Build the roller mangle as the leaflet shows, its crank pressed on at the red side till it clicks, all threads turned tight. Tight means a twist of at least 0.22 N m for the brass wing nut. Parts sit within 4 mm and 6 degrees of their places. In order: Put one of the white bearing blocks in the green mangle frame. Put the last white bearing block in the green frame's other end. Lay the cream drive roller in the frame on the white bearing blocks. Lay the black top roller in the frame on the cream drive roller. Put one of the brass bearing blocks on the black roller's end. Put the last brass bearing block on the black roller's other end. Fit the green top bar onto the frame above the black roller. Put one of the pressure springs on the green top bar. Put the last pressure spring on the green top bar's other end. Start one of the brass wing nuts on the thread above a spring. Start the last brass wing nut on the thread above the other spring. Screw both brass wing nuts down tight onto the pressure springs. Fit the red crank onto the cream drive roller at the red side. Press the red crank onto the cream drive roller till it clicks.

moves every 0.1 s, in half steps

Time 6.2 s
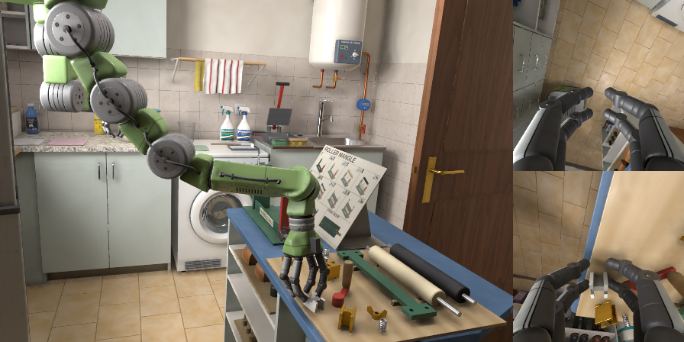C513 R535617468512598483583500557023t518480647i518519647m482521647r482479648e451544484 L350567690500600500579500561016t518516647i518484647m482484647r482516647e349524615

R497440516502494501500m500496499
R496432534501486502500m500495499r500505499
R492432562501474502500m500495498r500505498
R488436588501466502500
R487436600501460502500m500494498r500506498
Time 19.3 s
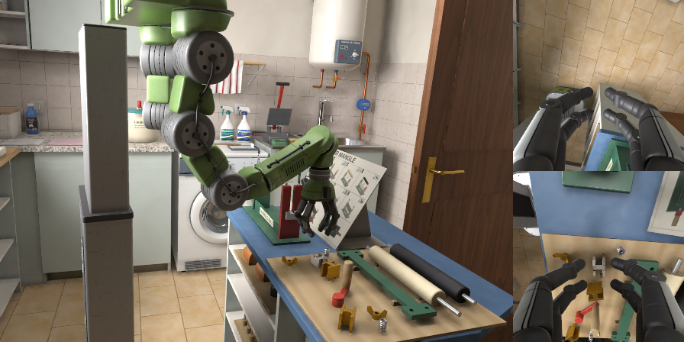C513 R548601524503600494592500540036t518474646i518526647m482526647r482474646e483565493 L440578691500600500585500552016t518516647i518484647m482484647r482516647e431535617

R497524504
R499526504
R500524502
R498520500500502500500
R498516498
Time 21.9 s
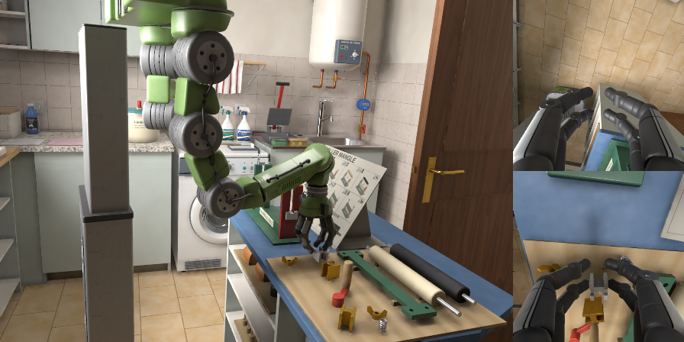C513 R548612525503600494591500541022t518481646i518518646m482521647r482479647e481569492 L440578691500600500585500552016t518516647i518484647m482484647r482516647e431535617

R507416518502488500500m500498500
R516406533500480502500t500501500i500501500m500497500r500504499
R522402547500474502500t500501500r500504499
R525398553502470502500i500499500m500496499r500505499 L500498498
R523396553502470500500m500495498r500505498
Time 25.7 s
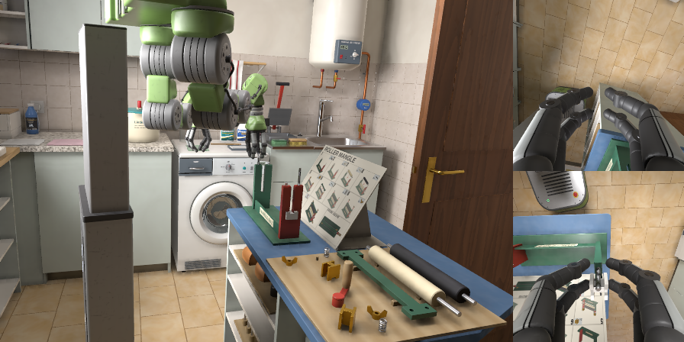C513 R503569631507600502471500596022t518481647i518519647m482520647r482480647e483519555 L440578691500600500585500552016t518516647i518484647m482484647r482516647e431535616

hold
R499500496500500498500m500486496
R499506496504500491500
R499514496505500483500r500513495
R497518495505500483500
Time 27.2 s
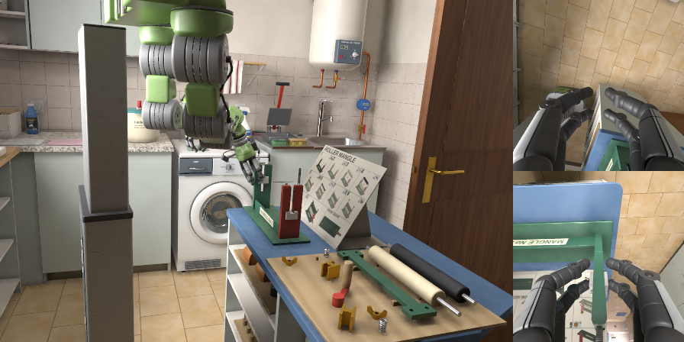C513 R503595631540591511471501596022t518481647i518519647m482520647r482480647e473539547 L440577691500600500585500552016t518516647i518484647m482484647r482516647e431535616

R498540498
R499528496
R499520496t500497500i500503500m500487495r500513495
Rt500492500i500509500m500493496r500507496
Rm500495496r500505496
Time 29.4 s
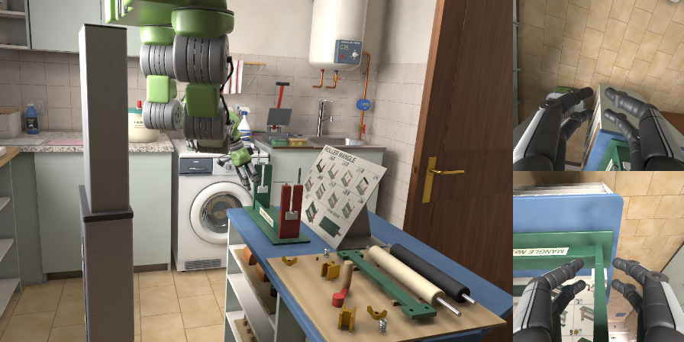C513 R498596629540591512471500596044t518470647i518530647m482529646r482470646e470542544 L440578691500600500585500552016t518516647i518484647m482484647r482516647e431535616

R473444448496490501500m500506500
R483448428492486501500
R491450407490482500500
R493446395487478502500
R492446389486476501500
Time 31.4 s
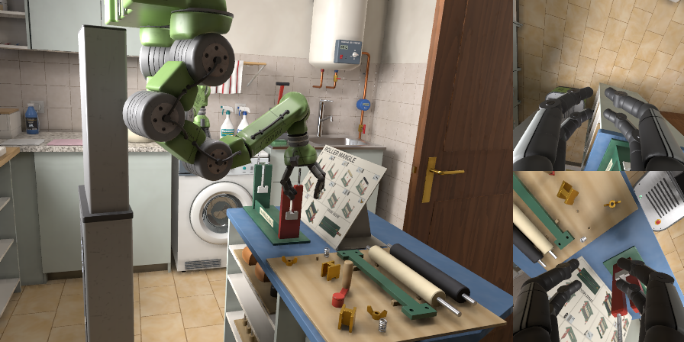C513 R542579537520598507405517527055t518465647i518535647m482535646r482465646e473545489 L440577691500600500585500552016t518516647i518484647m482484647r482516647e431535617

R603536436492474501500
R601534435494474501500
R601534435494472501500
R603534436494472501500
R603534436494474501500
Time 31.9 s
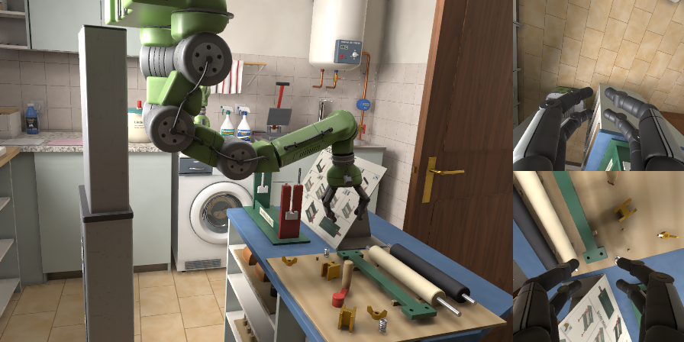C513 R570589521515599505401515501055t518465647i518535647m482535646r482465646e490545492 L440578691500600500585500552016t518516647i518484647m482484647r482516647e431535617

R601534435494474501500
R601534435494474501500
R599532437496474501500
R590530443496476501500
R574530451496480501500
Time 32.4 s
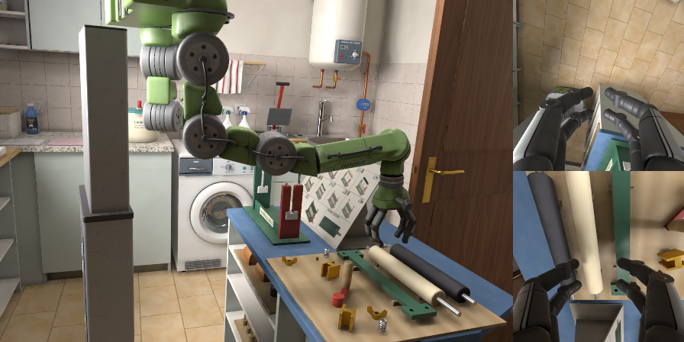C513 R597598505510599504403511476055t518465647i518535647m482535646r482465646e514540491 L440577691500600500585500552016t518516647i518484647m482484647r482516647e431535617

R551536465498486500500e550480493
R530540479498492498500
R512534488
R503526494
R498514498
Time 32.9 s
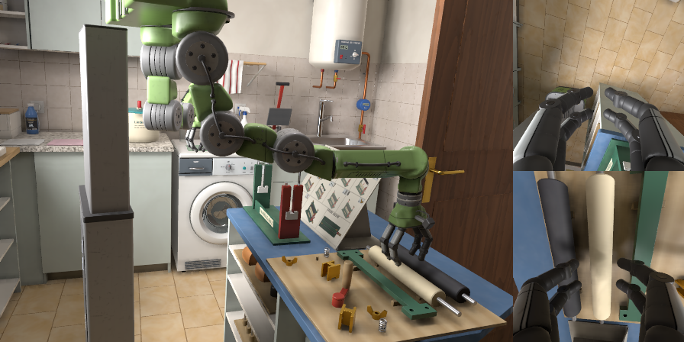C513 R605607500509600503405510469055t518465647i518535647m482535646r482465646e522538490 L440577691500600500585500552016t518516647i518484647m482484647r482516647e431535617

hold
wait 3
R498500500
hold
hold
hold
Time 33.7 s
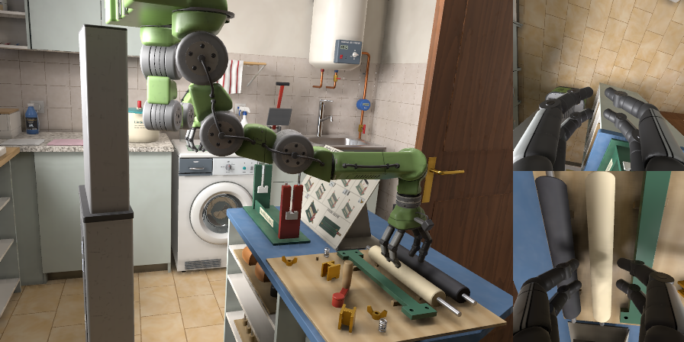C513 R605608500510599503405510470055t518465647i518535647m482535646r482465646e522539490 L440577691500600500585500552016t518516647i518484647m482484647r482516647e431535617

R498514498
R498530498502500500500
R498534498
R498534498t500503500i500497500m500497500r500503500
R496528497t500509500i500492500m500492500r500508500
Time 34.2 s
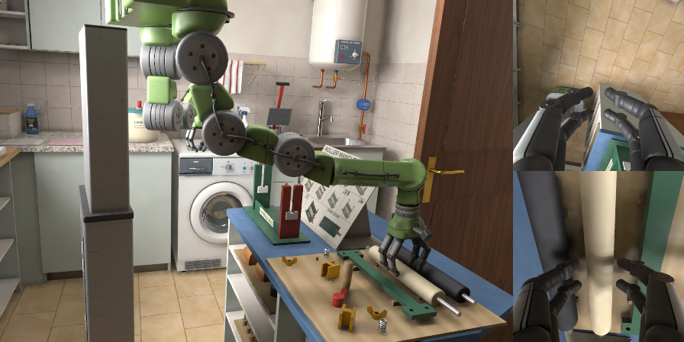C513 R605615500510599504405510470054t518465647i518535647m482535646r482465646e522541490 L440577691500600500585500552016t518516647i518484647m482484647r482516647e431535617

R496518499t500512500i500488500m500488500r500512500
R498508500t500506499i500492499m500492499r500508499
Rt500519493i500471490m500472490r500528490
Rt500535483i500452473m500452473r500547474
R498502498t500543475i500444461m500444461r500556461
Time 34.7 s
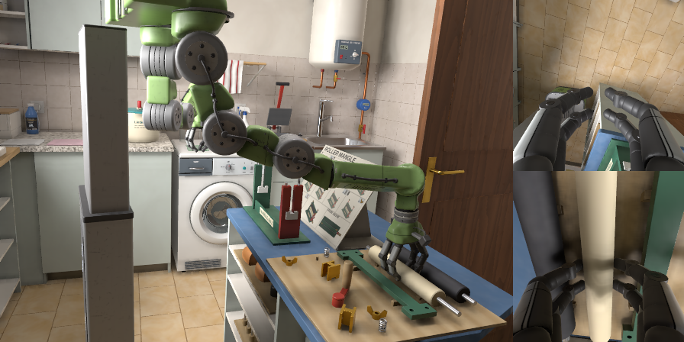C513 R604618500510599504405511470038t518473646i518527646m482527646r482473646e523542490 L440577691500600500585500552016t518516647i518484647m482484647r482516647e431535617

Rt500541476m500445462r500555462
Rr500554463
R496496497t500540478r500554464
R498478498
R498452500
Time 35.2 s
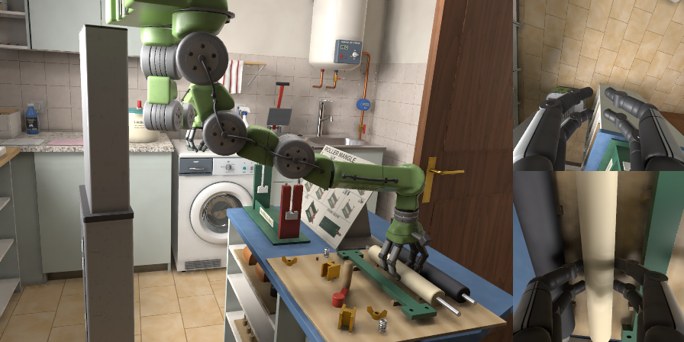C513 R604617500509600504405510470037t518475645i518527646m482527646r482474645e522541490 L440577691500600500585500552016t518516647i518484647m482484647r482516647e431535617

R498420502
R493396505500500498500
R490384510
R487384516500500498500
R487384518
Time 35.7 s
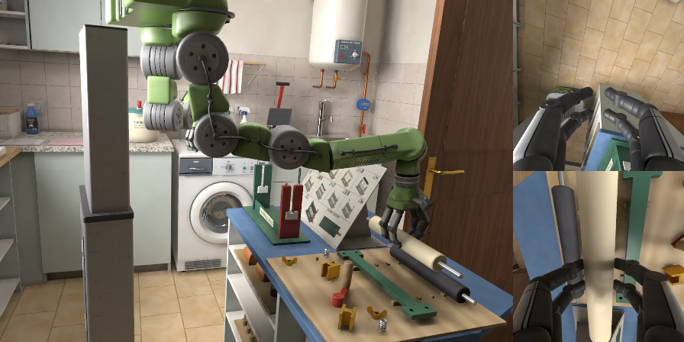C513 R602593502511599504405511470037t518475645i518527646m482527646r482474645e519535491 L440577691500600500585500552016t518516647i518484647m482484647r482516647e431535617

R487384518
R484386521500500498500
R479390525
R470392533
R459398543
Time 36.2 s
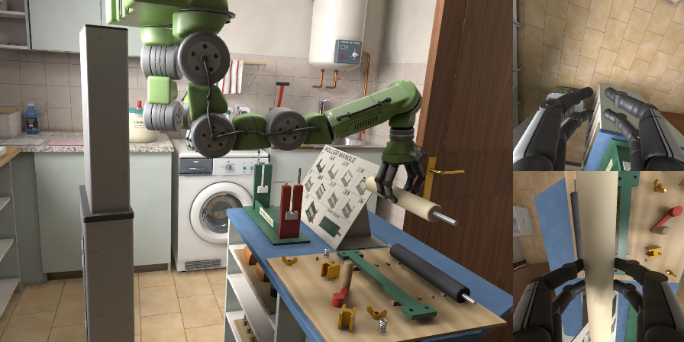C513 R597565509512599504405512470037t518475645i518527646m482527646r482474645e516524493 L440577691500600500585500552016t518516647i518484647m482484647r482516647e431535617

R449416556502500498500
R443430567
R435450576e470492529 Le502498502
R431464579500500500500
R428480580
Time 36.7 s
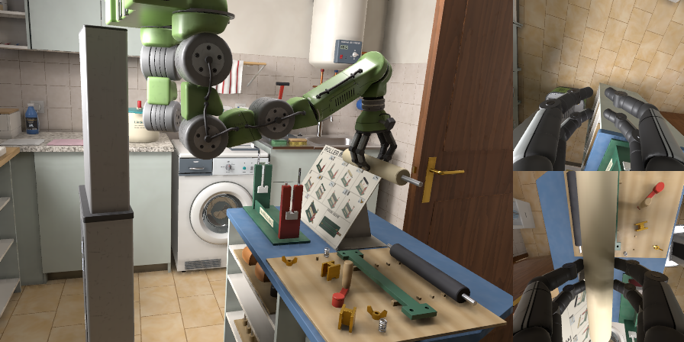C513 R581550527513599504406514470037t518475645i518527646m482527646r482474645e507520500 L440577691500600500585500552016t518516647i518484647m482484647r482516647e431535617

R428488582502500498500
R428494582
R428494580
R428496580
R429496578
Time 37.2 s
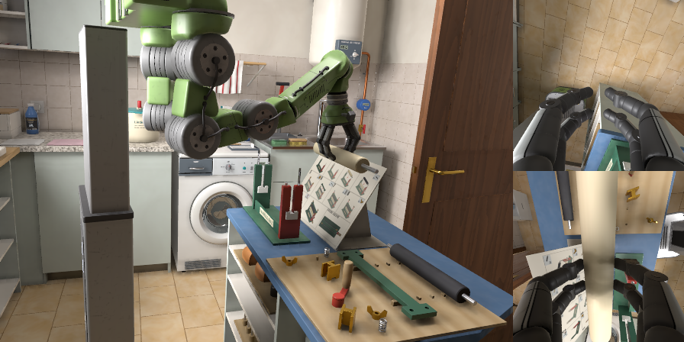C513 R562549550514599505406515470037t518475645i518527646m482527646r482474645e498523506 L440578691500600500585500552016t518516647i518484647m482484647r482516647e431535617

R429498578500500498500
R429496578
R427496578
R429496578502500500500
R429498578
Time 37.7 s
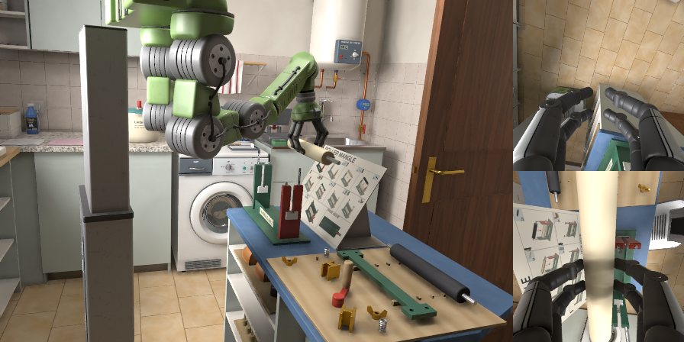C513 R543550573515599505406516471037t518475645i518527646m482527646r482474645e491524515 L440578691500600500585500552016t518516647i518484647m482484647r482516647e431535616

R429496576502500498500
R431496575
R436500570e485492540
R447512557e485494528
R460524541e487502518
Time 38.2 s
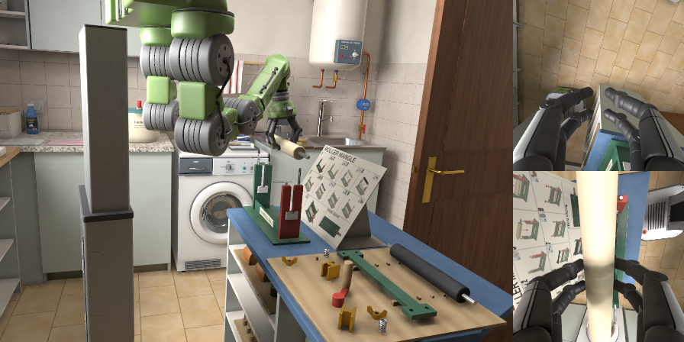C513 R525552594516599505406517471037t518475645i518527646m482527645r482474645e486523526 L440578691500600500585500552016t518516647i518484647m482484647r482516647e431534616

R476540522502500500500e490520508 Le502498502
R488550508
R496552499
R501544496
R499530496
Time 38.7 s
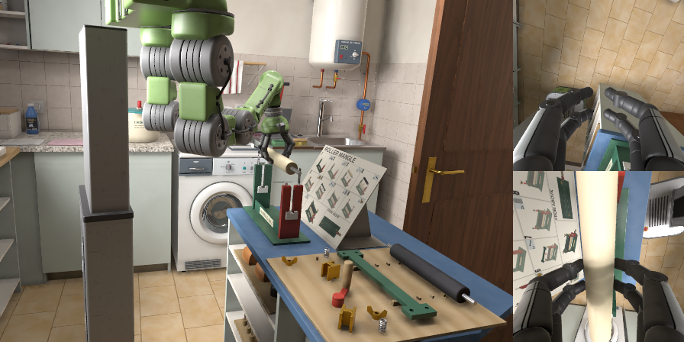C513 R522566598516599506406517471037t518475645i518527646m482527646r482475645e485532527 L440578691500600500585500552016t518516647i518484647m482484647r482516647e431534616

R499518496
R498506498
hold
hold
hold
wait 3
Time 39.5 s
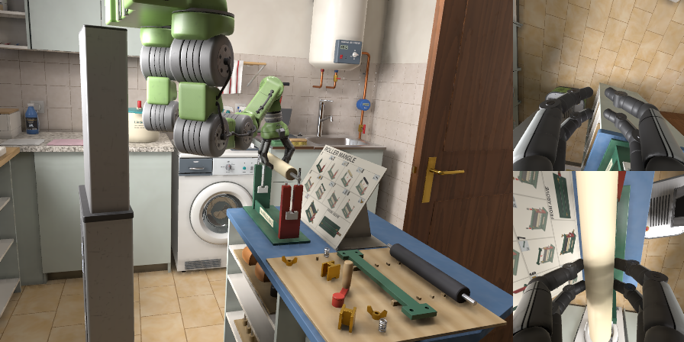C513 R522569598516599506406517471037t518475645i518527646m482527646r482475645e485534526 L440578691500600500585500552016t518516647i518484647m482484647r482516647e431534616

R497492495
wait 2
R499494496
hold
R499496496
R498506498
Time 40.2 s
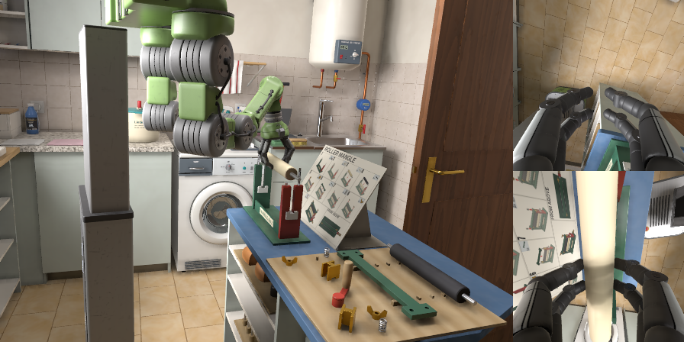C513 R522570597516599506406517471037t518475645i518527646m482527646r482474645e485534526 L440578691500600500585500552016t518516647i518484647m482484647r482516647e431534616

R498518498
R498522498e499506496
R498522498
R499522496
R499524496
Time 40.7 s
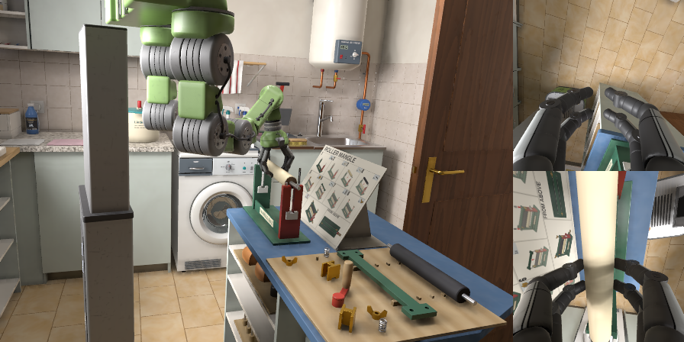C513 R522577598516599506406517471037t518475645i518527646m482527646r482474645e484537525 L440578691500600500585500552016t518516647i518484647m482484647r482516647e431534616

R498534498
R498546498
R499554496
R498554498
R498548498
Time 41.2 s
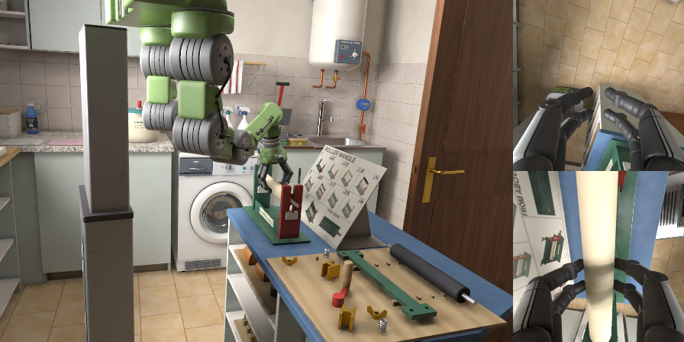C513 R522592598516599505406517471037t518475645i518527646m482527645r482475645e484544523 L440578691500600500585500552016t518516647i518484647m482484647r482516647e431534616

R499538496t500539479i500444461m500444462r500553465
R499526496
R499522496t500531486i500453474m500454475r500544477
R498510498t500511497i500482495m500482495r500517495
Rt500499500i500500501m500500501r500500501
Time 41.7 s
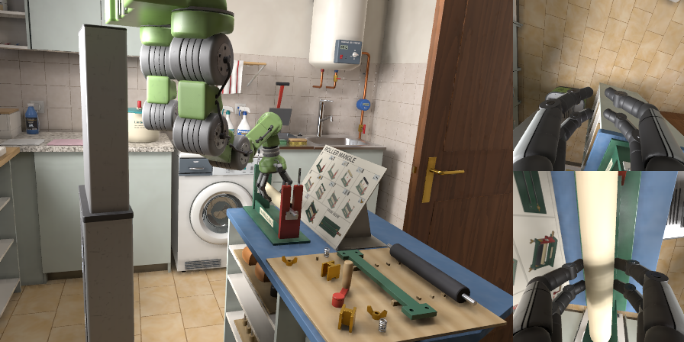C513 R522599598516599506406517471038t519474645i518528646m482528646r482474646e483547523 L440577691500600500585500552016t518516647i518484647m482484647r482516647e431534616

Rt500499500i500501500m500501500r500499500
Rt500499500i500501500m500501500r500499500
Rt500499499i500501499m500501499r500499499
Rt500495500i500505500m500505500r500494500
Rt500492501i500506500m500506500r500492501
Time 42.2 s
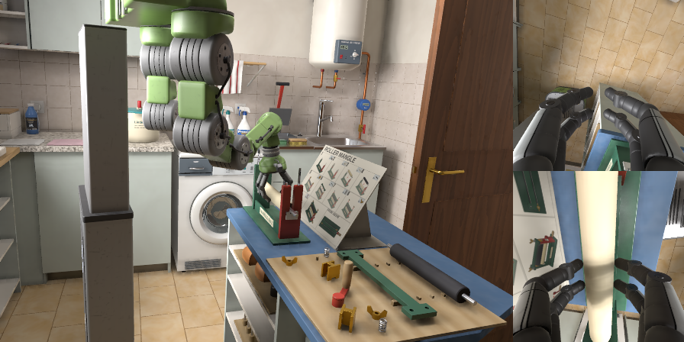C513 R522599598516599506406517471047t519469645i518532646m482532646r482469646e483547523 L440578691500600500585500552016t518516647i518484647m482484647r482516647e431534616

Rt500494501i500505500
Rt500497501i500502500m500502500r500497500
hold
hold
R499476496
R499450496
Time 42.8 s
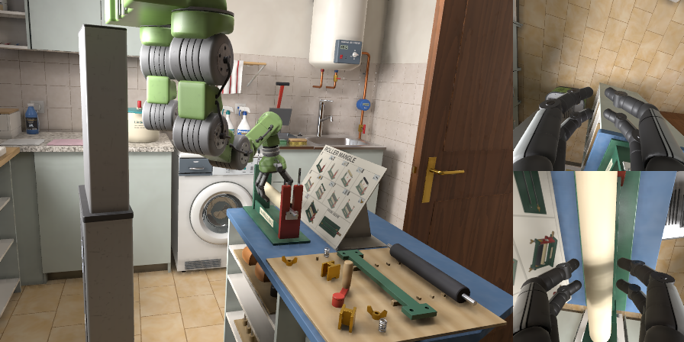C513 R522597598516599506406517471055t519465647i518536646m482535646r482465646e483547523 L440578691500600500585500552016t518516647i518484647m482484647r482516647e431534616

R499428496
R501416492
R508412481
R517412464
R527416444498500500500
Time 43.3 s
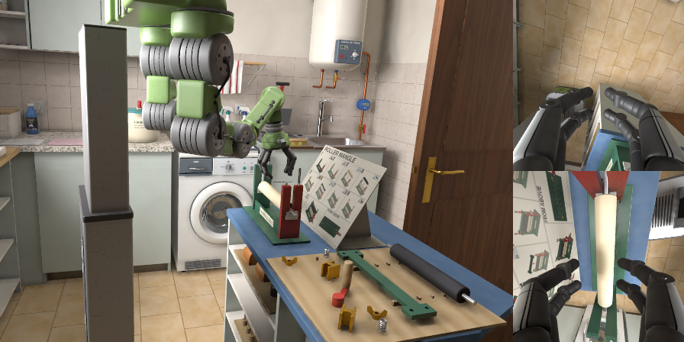C513 R524575594516598506406517471055t519465647i518536646m482535646r482465646e484538522 L440578691500600500585500552016t518516647i518484647m482484647r482516647e431534616

R536420425
R546428415
R553438408498500498500
R564452406e513482464
R572466407e522498471 Le500500502
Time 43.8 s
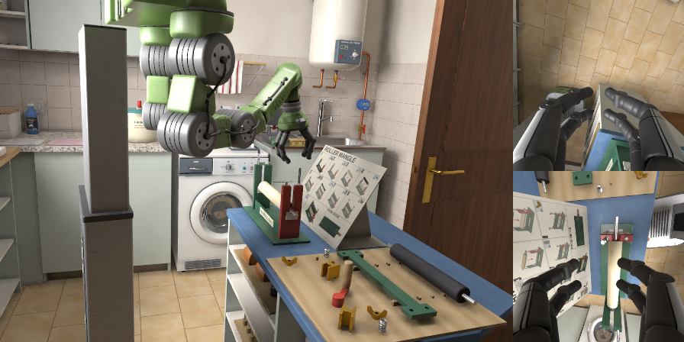C513 R537557572517598507406519471055t519465647i518536646m482535646r482465646e487530511 L440577691500600500585500552016t518516647i518484647m482484647r482516647e431534616

R582486409e527504474 Le500498502
R587502412
R590520419498500498500
R591532423
R589542427
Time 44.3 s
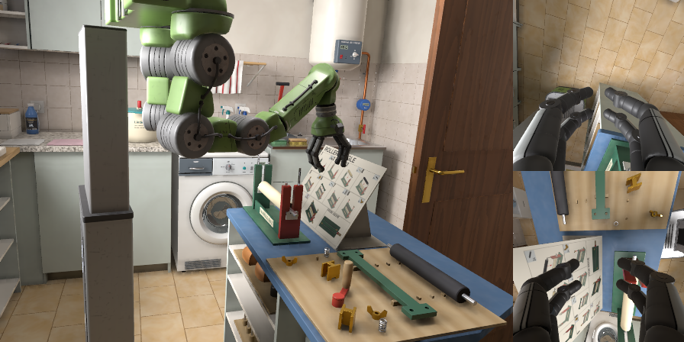C513 R561559549517598506406518470055t519465647i518536646m482535646r482465646e495533505 L440577691500600500585500552016t518516647i518484647m482484647r482516647e431534616

R590546431e539520485 Le500498502
R590546431
R590546431501500496500
R590546431
R590546431
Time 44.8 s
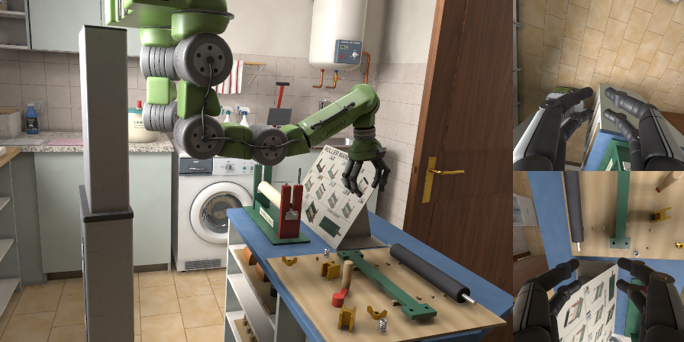C513 R586572531518598506406519470055t519465647i518536646m482535646r482465646e508538500 L440578691500600500585500552016t518516647i518484647m482484647r482516647e431534616

R592546433
R592546433
R590548433501500496500
R588548433
R576550443
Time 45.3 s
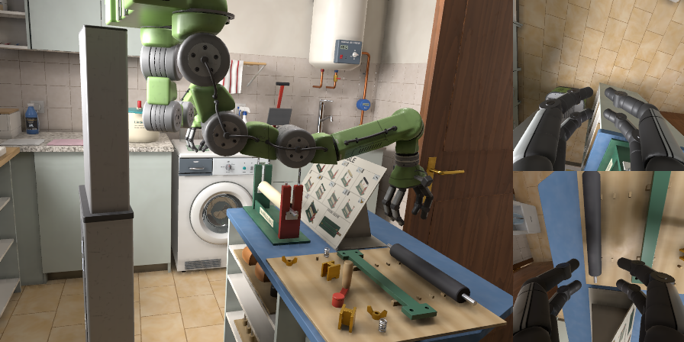C513 R611585513518598506407519470055t519465647i518536646m482535646r482465646e525536495 L440577691500600500585500552016t518516647i518484647m482484647r482516647e431534616

R561552454501502496500
R541558467
R524560480
R512560490
R505556497
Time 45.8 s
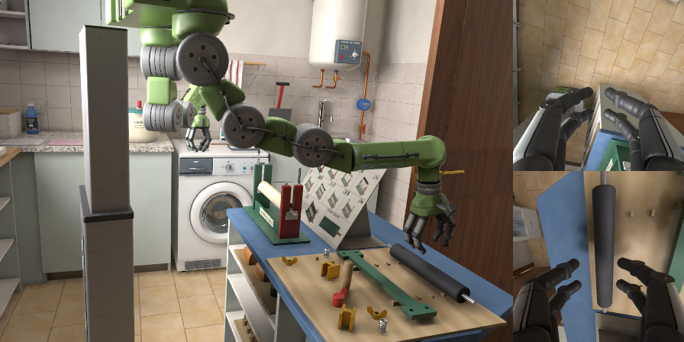C513 R622601505519598506407520471055t519465647i518536646m482535646r482465646e533535492 L440577691500600500585500552016t518516647i518484647m482484647r482516647e431534616

R500544500
R496530501
R496514499
hold
hold
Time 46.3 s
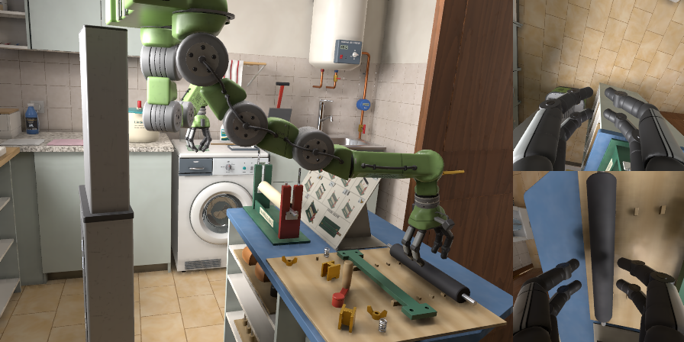C513 R622608505520598506407521471055t519465647i518536646m482535646r482465646e533536492 L440577691500600500585500552016t518516647i518484647m482484647r482516647e431534616

hold
hold
R498500500
hold
R498498500
R498498500
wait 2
R498514498
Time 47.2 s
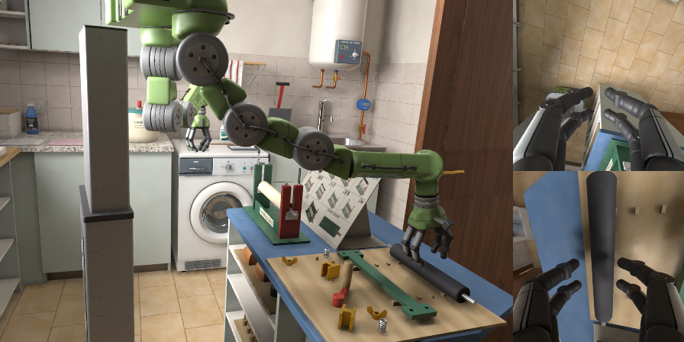C513 R622608506520598506407521471055t519465647i518536646m482535646r482465646e533537492 L440577691500600500585500552016t518516647i518484647m482484647r482516647e431534616

R498528498500498498500
R498534500
R498532500t500503500i500498500m500498500r500502500
R498526498500500500500t500508500i500492500m500492500r500508500
R496518497t500512500i500488500m500488500r500511500e510486502 Le501508504
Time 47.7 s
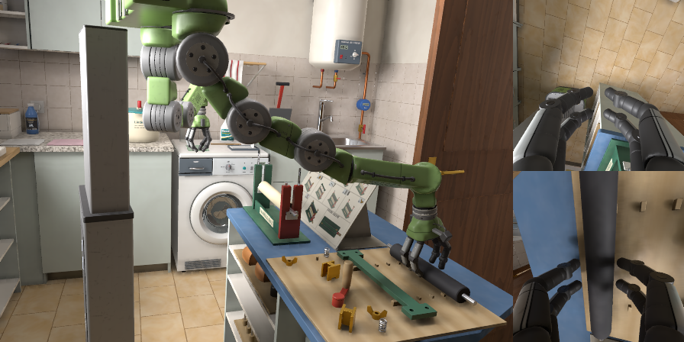C513 R622616506520598507407521470050t519468647i518534646m482534646r482467646e535537492 L440577691500600500585500552016t518516647i518484647m482484647r482516647e431534616

R498508498t500501500i500499500m500499500r500501500e508488501
R498502500t500511497i500484496m500484496r500516496
Rt500527488i500461482m500461482r500537483
Rt500542477i500445465m500445465r500554465
Rt500542476i500445463m500445463r500555463
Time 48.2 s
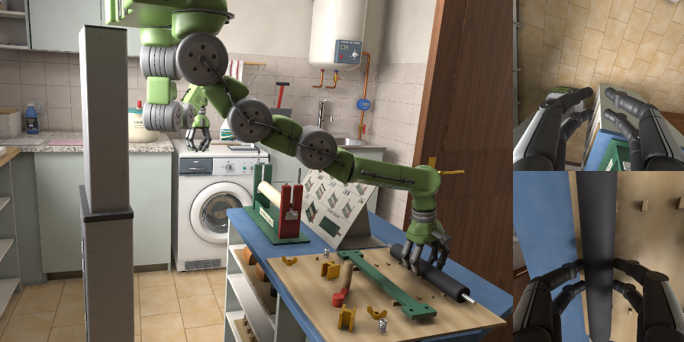C513 R622618506520598506407521470037t519474645i518527645m482527645r482474645e535536493 L440577691500600500585500552016t518516647i518484647m482484647r482516647e431535617

Rr500554464
R496496497
R496478497t500540478r500553465
R496454497i500445463
R494422499
R488400498
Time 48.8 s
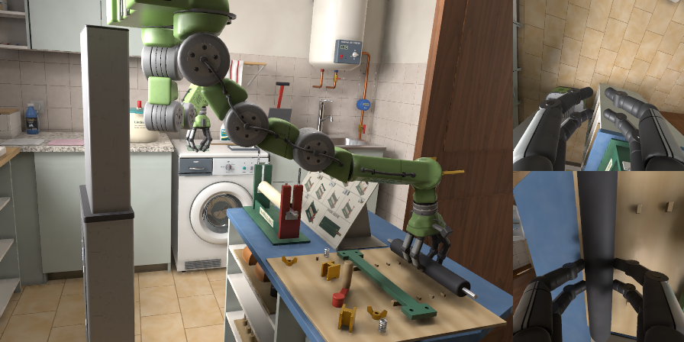C513 R621611505519598506407521470036t519475645i518527645m482527645r482475645e532537492 L440577691500600500585500552016t518516647i518484647m482484647r482516647e431535616

R478384500
R472380499
R469384500
R467388500500500502500
R467390502
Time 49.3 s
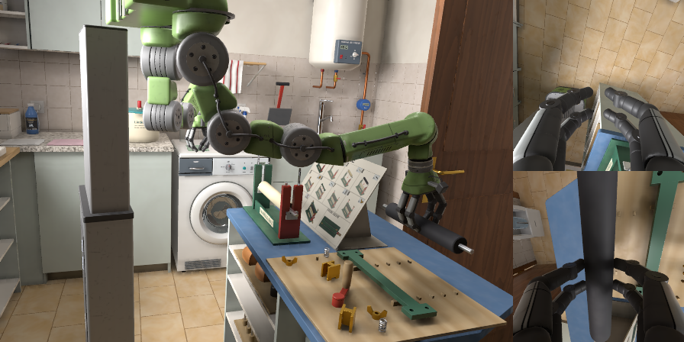C513 R614582505520598506407521470036t519475645i518527645m482527645r482475645e525534492 L440577691500600500585500552016t518516647i518484647m482484647r482516647e431535617

R465390504
R457394512
R449400523
R438410537
R432424551500500502500
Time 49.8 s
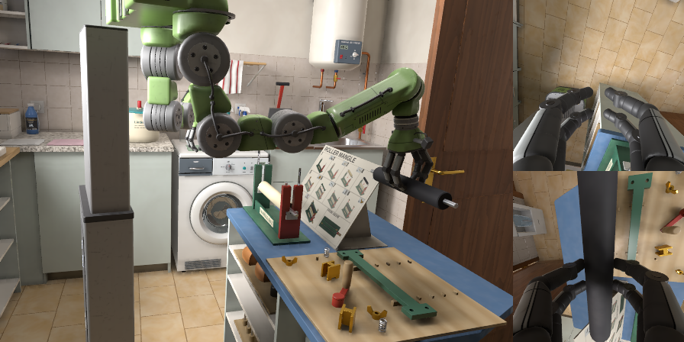C513 R601557511520598506407521470036t519475645i518527645m482527645r482475645e519526494 L440577691500600500585500552016t518516647i518484647m482484647r482516647e431535616

R428444560
R427460568
R425474574
R427486578
R427492578500500502500
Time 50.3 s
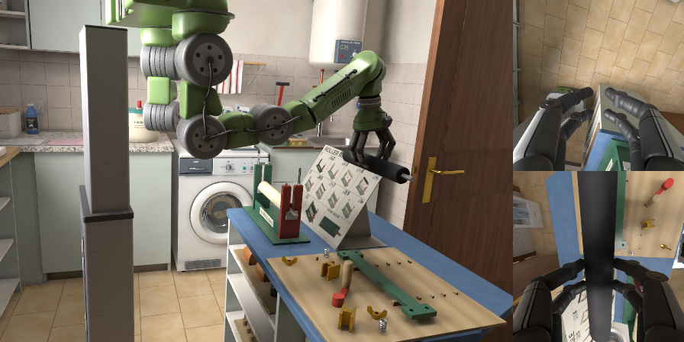C513 R582549530519598506407520470036t519475645i518527645m482527645r482475645e507525500 L440577691500600500585500552016t518516647i518484647m482484647r482516647e431535617

R427494578
R427496578
R427496578
R427496576
R427496576
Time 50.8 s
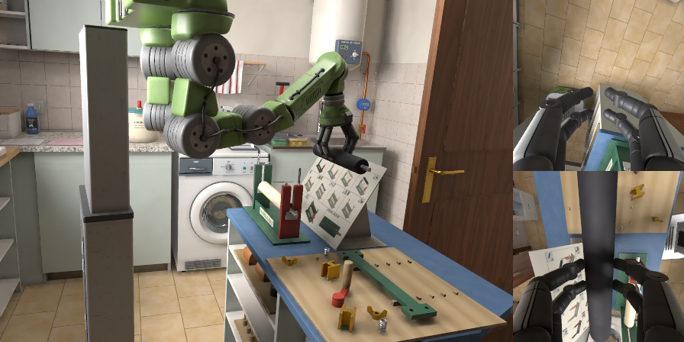C513 R562550552518598505407519470036t519475645i518527645m482527645r482475645e497526507 L440578691500600500585500552016t518516647i518484647m482484647r482516647e431535617

R427496576
R427496576
R427496576502500502500
R427496576
R427498574
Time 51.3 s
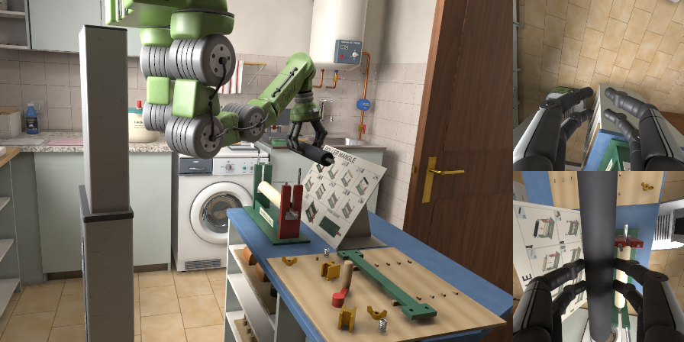C513 R542551574518598505406518470036t519475645i518527645m482527645r482475645e491526516 L440578691500600500585500552016t518516647i518484647m482484647r482516647e431535616

R429496574
R432498571e484488542
R435500567500500502500e483484540
R446512553e484492530
R458526539502500500500e487504518
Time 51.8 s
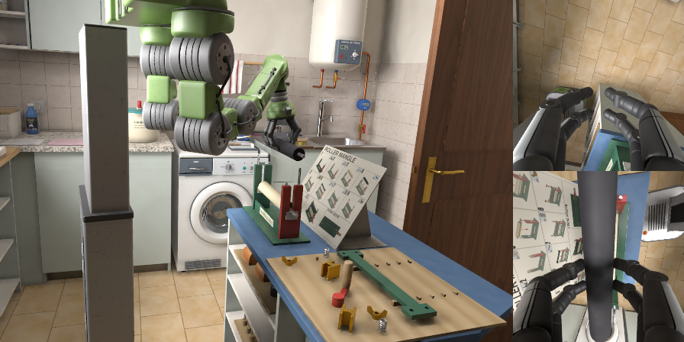C513 R524553594517598504406517470036t519475645i518527645m482527645r482475645e486524526 L440578691500600500585500552016t518516647i518484647m482484647r482516647e431534616

R476542522e491516504
R488550508e494530499 Le501498504
R496552497
R501542496
R501528496
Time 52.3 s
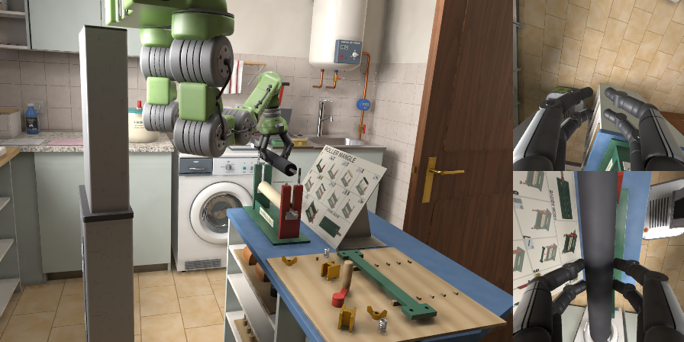C513 R521567598517598505406517470036t519475645i518527645m482527645r482475645e484532526 L440577691500600500585500552016t518516647i518484647m482484647r482516647e431534616

R499518496
R499506496
R499498496
hold
hold
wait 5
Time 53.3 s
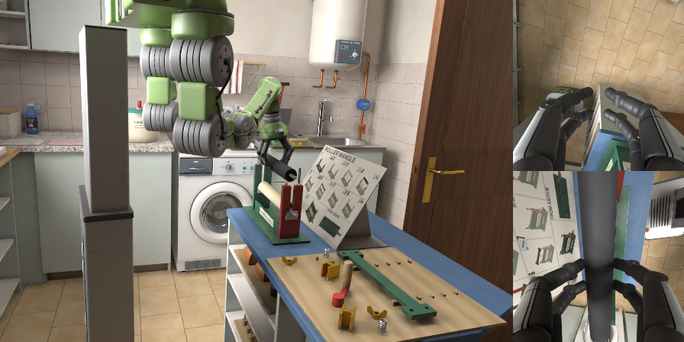C513 R521570598517598505406518470036t519475645i518527645m482527645r482475645e484534526 L440578691500600500585500552016t518516647i518484647m482484647r482516647e431534616

R501504496
R503516494
R501522496502500500500
R498522498
R498524498
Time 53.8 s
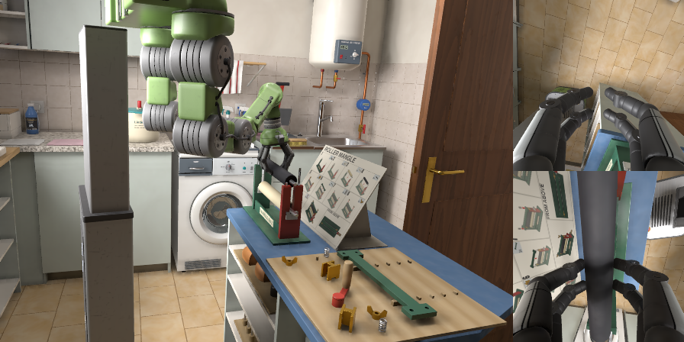C513 R522575597517598506406518471036t519475645i518527645m482527645r482475645e484537525 L440578691500600500585500552016t518516647i518484647m482484647r482516647e431534616

R497528495
R497532495
R499534496
R498528498
R498522498t500531485i500455476m500455476r500543477
